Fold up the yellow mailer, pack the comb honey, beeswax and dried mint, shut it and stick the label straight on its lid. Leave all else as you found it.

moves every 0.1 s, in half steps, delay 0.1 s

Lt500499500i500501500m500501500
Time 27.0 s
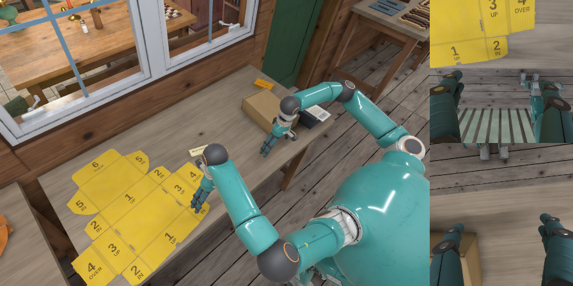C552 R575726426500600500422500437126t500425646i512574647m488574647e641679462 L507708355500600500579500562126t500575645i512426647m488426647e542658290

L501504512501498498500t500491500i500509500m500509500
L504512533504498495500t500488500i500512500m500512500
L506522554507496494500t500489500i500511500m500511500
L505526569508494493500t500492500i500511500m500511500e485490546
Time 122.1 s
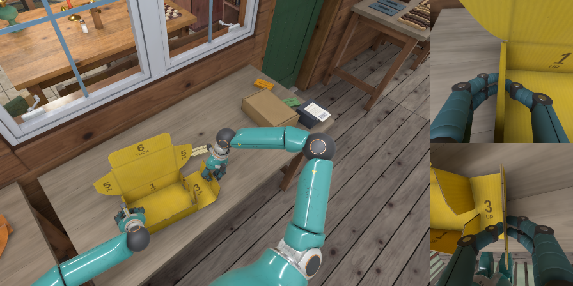C552 R504732386478597490584524548000t500499642i512515646m488515645e584655368 L429739352462567564586500551003t500510643i512490644m488490645e396687266

R485452491518500484500e477486493 L499506502
R467452480519500483500e457478489
R456458475519502483500e443478489
R457470478518502486500e447488495
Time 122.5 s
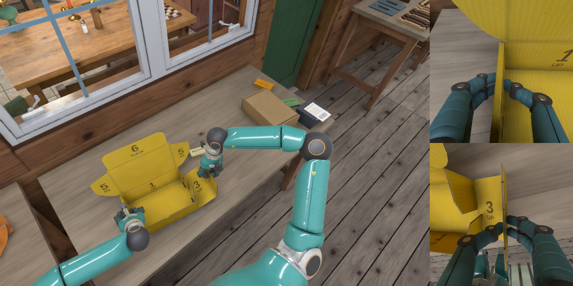C552 R499722383491600503586507550000t500499643i512515646m488515645e576651366 L429739352462567564586500551003t500510643i512489645m488490645e396687266

R465480481513500491500e459512512
R467486480511500492500e464538530
R469490481509500491500e465560541
R477492487507502494500e472568542
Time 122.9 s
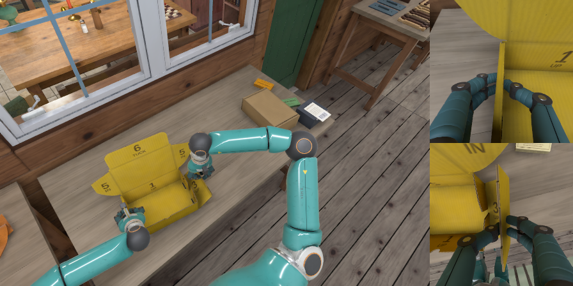C552 R492719379499599512587495550000t500498643i512515646m488515645e567658371 L429739352462567564586500551003t500510643i512489645m488490645e396687266

R488496497e488544525
R496498500e498514508
Re499502502
hold
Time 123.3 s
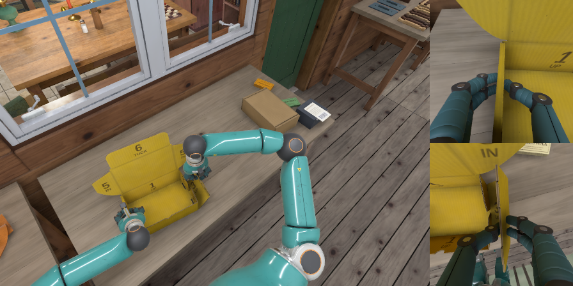C552 R491718379499599513587494549000t500498643i512515646m488515645e566663374 L429739352462567564586500551003t500510643i512489645m488490645e396687266

hold
hold
R496496498497500505500
R493494497494498513500
R486490491493496519500
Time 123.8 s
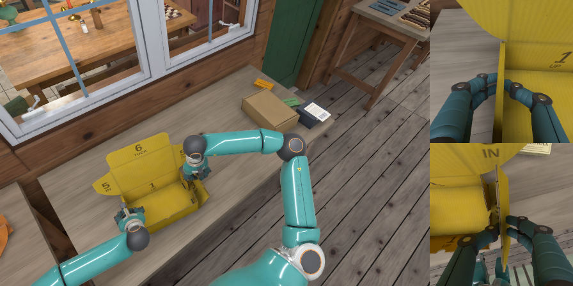C552 R490718378497599512587497549000t500498643i512515646m488515645e567664375 L429739352462567564586500551003t500510643i512489645m488490645e396687266

R479490488493496523500t500508496i500492497m500494499
R471492482497496525500
R466494478502496525500
R470496479502498519500
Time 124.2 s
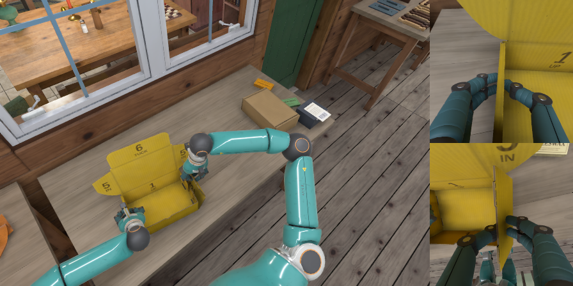C552 R485716375480598509585513551001t500497644i512515646m488515645e571664375 L429739352462567564586500551003t500510643i512489644m488489645e396687266

R476498486503498512500
R486500493t500510494i500493497m500495499
hold
R500502500499500502500
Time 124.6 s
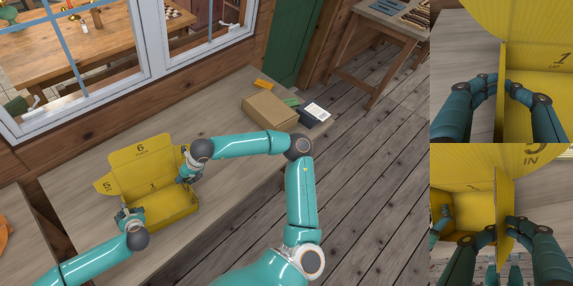C552 R481715373473596510583518553001t500497644i512514646m488515645e571664375 L429739352462567564586500551003t500510643i512489644m488489645e396687266

hold
Rt500508496i500495498m500496499
Rt500503499i500498500m500499500
Rt500499500i500501500m500501500
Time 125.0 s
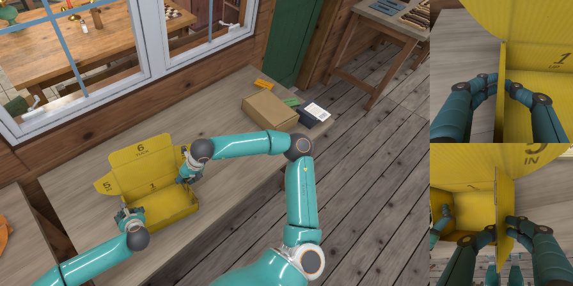C552 R481715373473596510583518553001t500497644i512514646m488515645e571664375 L429739352462567564586500551003t500510643i512489644m488489645e396687266

Rt500498500i500502500m500502500
Rt500497499i500503499m500503500
Rt500496499i500504499m500504500
Rt500480500i500513500m500514501
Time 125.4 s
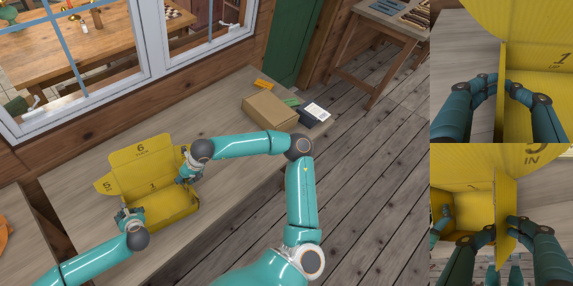C552 R481715373472596510583519553007t500493644i512517646m488518645e571664375 L429739352462567564586500551003t500510643i512489644m488489645e396687266

Rt500471501i500520501m500525500
Rt500474501i500518501m500529499
Ri500511501m500525499
Rt500494500i500505500m500506500
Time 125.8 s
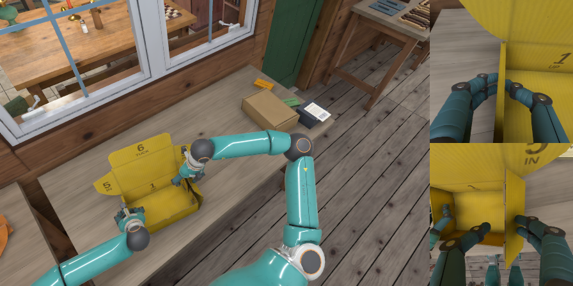C552 R481715373472596510583519553056t500466645i512535646m488543646e571664375 L429739352462567564586500551003t500510643i512489644m488489645e396687267

Ri500503500m500493501
Rm500487501
Rm500489500
Ri500499500m500493500
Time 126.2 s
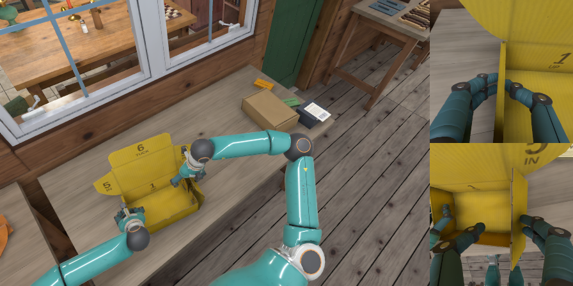C552 R481715373472596510583519553060t500463645i512539646m488541647e571664375 L429739352462567564586500551003t500510643i512489644m488489645e396687267

Ri500497500m500495500
R498498499m500496500
R496490498i500497500
R496478500499500502500m500497500
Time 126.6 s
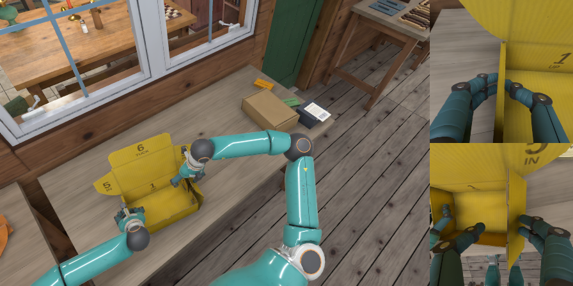C552 R481715373472596510583519553056t500463645i512537646m488536646e571663375 L429739352462567564586500551003t500510643i512489644m488489645e396687267

R504462506497498507500e515502501
R513450515493496514500e534508503
R527458526487496523500
R540470537483494527500m500501500
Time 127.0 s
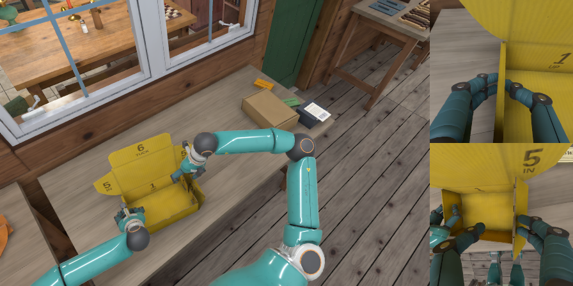C552 R482706374465593506580527553055t500463645i512536647m488535647e579665375 L429739352462567564586500551003t500510643i512490644m488489645e396687267

R555488543482492529500
R564502548483492532500
R569510550485492533500
R569514550485492528500
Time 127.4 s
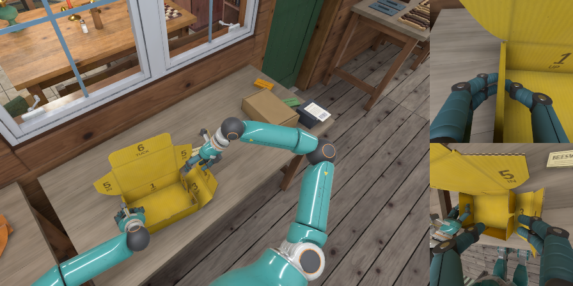C552 R494704384444583492568551553055t500463645i512536647m488535647e601673373 L429739352462567564586500551003t500510643i512490644m488489645e396687266

R561530553486492524500
R553550556491494520500
R549566556494496517500
R544570552496496514500
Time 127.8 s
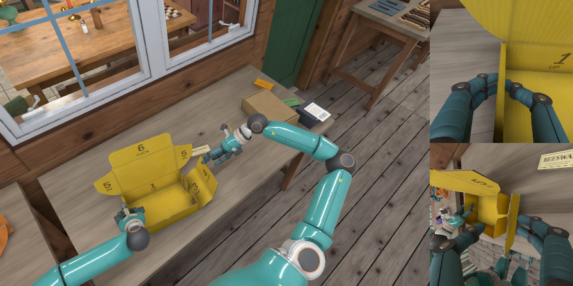C552 R507712395431571483555566551055t500463645i512536647m488535647e613679368 L429739352462567564586500551003t500510643i512490644m488489645e396687266

R536560541
R526544525499498502500
R513524510
R505510503500500500500
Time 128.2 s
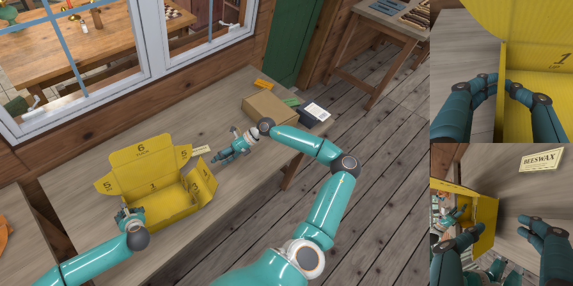C552 R514723402428567480551570550055t500463645i512536647m488535647e614680368 L429739352462567564586500551003t500510643i512490644m488489645e396687266

hold
hold
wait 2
R501498503
R505498504501502498500
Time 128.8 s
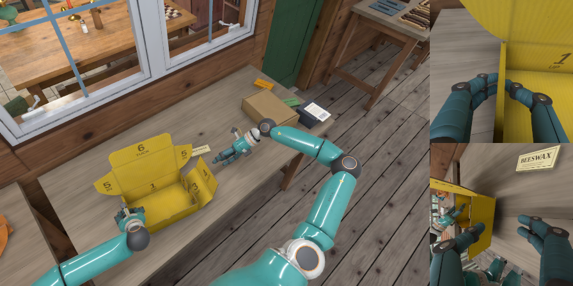C552 R514723402428567481551570551055t500463645i512536647m488535647e615680367 L429739352462567564586500551003t500510643i512490644m488489645e396687267

R509498504503502499500
R514496504503502499500
R516496508503502499500
R518496508503504499500
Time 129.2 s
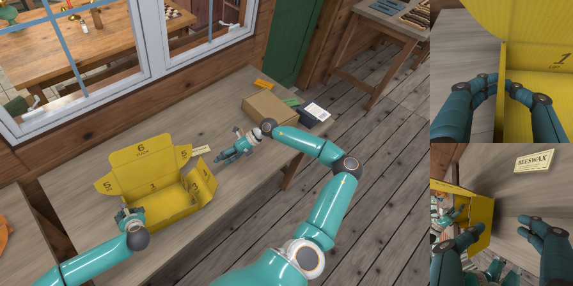C552 R517723403429568483552568551055t500463645i512536647m488535647e616680366 L429739352462567564586500551003t500510643i512490644m488489645e396687267

R520496509504504497500e515512496
R520498509504504497500
R520498509503504499500
R523502508501504498500e516520494
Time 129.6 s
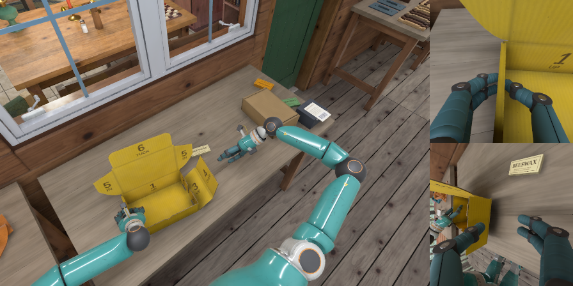C552 R521722405429569486555566551055t500463645i512536647m488535647e620683364 L429739352462567564586500551003t500510643i512490644m488489645e396687267

R521504508500504500500e515526496
R516504508500504500500e516526494
R512508503500504500500e510524498
R507510503e509530500
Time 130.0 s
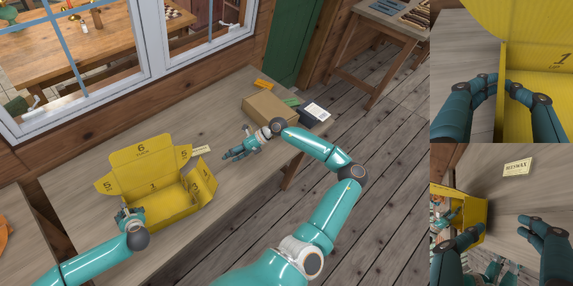C552 R525723407429569489556566549055t500463645i512536647m488535647e623688364 L429739352462567564586500551003t500510643i512490644m488489645e396687267

R504512502499502502500e505536504
R498512499497500501500e501538507
R494514499497500501500e495536511
R488514497497498501500e492532512
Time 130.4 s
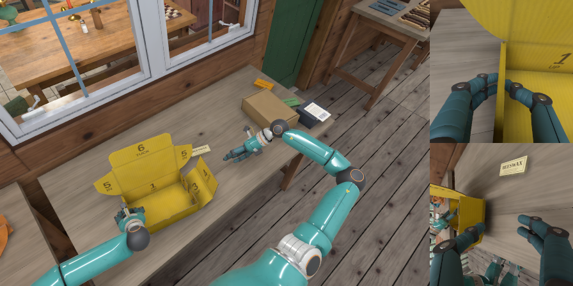C552 R526725407428568489556567548055t500463645i512536647m488535647e623696365 L429739352462567564586500551003t500510643i512490644m488489645e396687267

R485514495497496501500e493530510
R479512492497496501500e489530515
R477512492497496501500
R477508492497496501500
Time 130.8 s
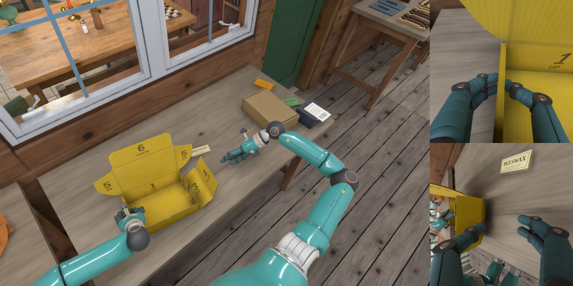C552 R522728405428567485554569548055t500463645i512536647m488535647e621701368 L429739352462567564586500551003t500510643i512490644m488489645e396687267

R477508492500496500500 Li500514495m500513495
R477506492500496500500e482544516 Le498500499
R479506492500496500500e482560516
R481506493499496502500e483534512
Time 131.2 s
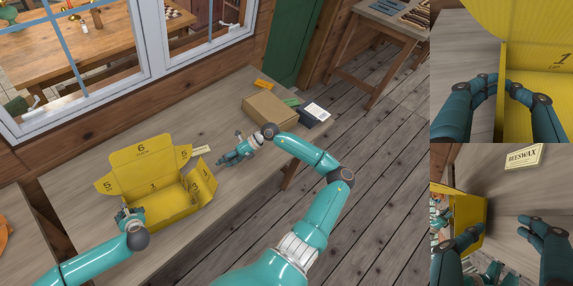C552 R517730403428567482553569549055t500463645i512536647m488535647e617707370 L429740352462566564586500551003t500510643i512490645m488489645e396687267

R486502493500496500500e487506509
R489502495
R494502499500498500500
hold
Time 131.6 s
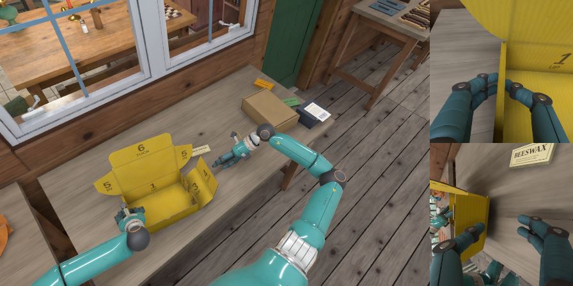C552 R514730402428567481552569550055t500463645i512536647m488535647e615708372 L429739352462567564586500551003t500510643i512490645m488489645e396686267

R498500499
hold
hold
R491516496499500502500
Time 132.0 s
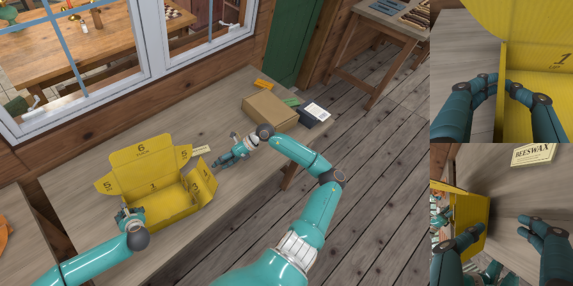C552 R514730402428567480551569551055t500463645i512536647m488535647e615708372 L429739352462567564586500551003t500510643i512490645m488489645e396686267

R476528489496500503500
R457526478495498506500
R444512469495498511500
R438496467495498511500
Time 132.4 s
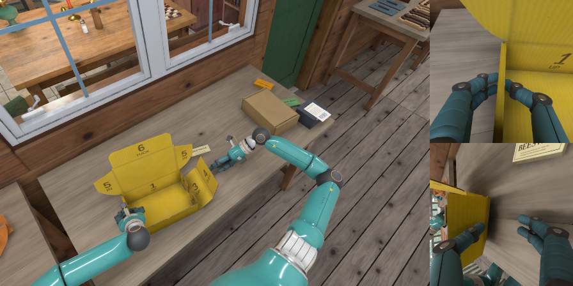C552 R507735399426564478548572549055t500463645i512536647m488535647e612713374 L429739352462567564586500551003t500510643i512490645m488489645e396686267

R438480467498498510500
R438470467503498508500
R438470467509500504500
R437480466514502498500t500500501
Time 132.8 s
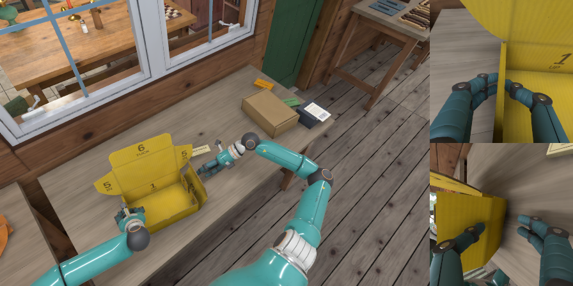C552 R494730391423559477543575550055t500463645i512536647m488535647e605714378 L429739352462567564586500551003t500510643i512490645m488489645e396686267

R433490464518506495500
R439500465524508491500
R448506469527510489500
R466510478527512484500t500499500
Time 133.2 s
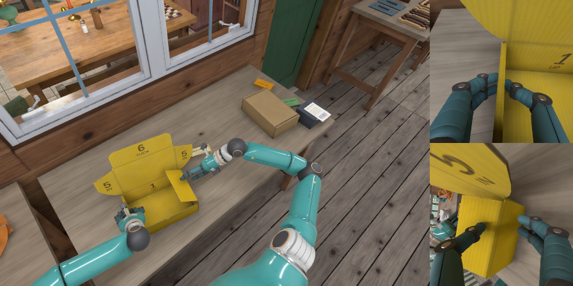C552 R480729384425566490549564559055t500464646i512536647m488535647e594711384 L429739352462567564586500551003t500510643i512490645m488489645e396686267

R481510484526514481500t500499500
R487512490528516482500
R489514490528516482500
R492514489526518481500
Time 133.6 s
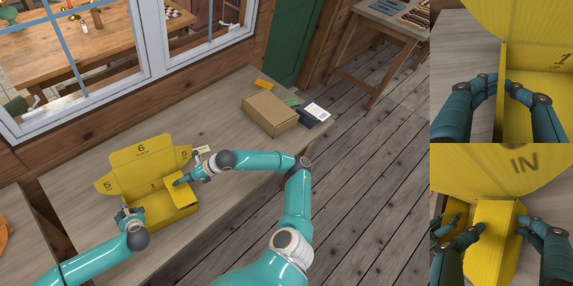C552 R476731381434574512562545564056t500463646i512536647m488536646e584709387 L429739352462567564586500551003t500510643i512490645m488489645e396686267

R493514490526520481500
R494516489526520481500
R496518489526520481500
R498520490528520482500
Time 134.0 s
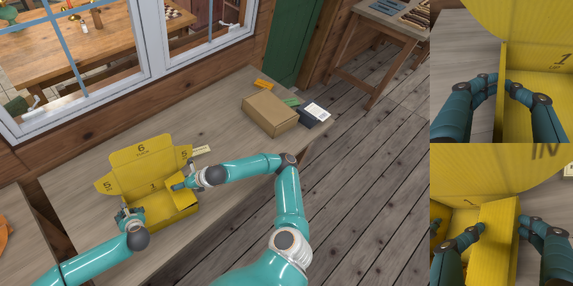C552 R475734379448578535576523560056t500463646i512536647m488536647e569710389 L429739352462567564586500551003t500510643i512490645m488489645e396686267

R497520492526520483500
R497516492519516487500e437496497
R498510495516512490500e456488499
Re475490497
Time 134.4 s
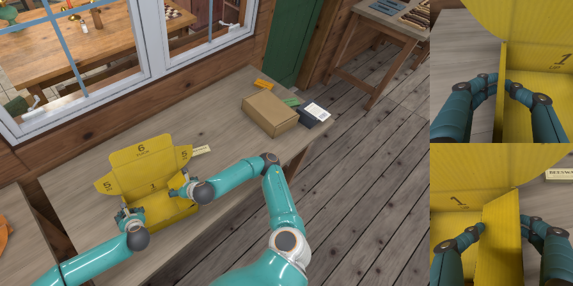C552 R475737378462575554585505552056t500463646i512536647m488536647e556709389 L429739352462567564586500551003t500510643i512490645m488489645e396686267

Rt500500499
Ri500499500
hold
Rt500501500
